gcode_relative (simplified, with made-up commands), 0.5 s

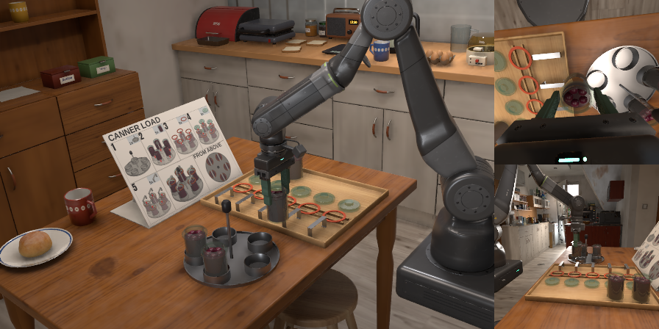R 501 141 895, -1 0 -100, 0 100 0, 65. Base. Camera -292 1112 1536, 62 -68 -40, -76 -65 -8

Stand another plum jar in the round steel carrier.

G91 G1 X-36.8 Y118.2 Z-0.3 A0.0 B0.0 C0.0 S55.4
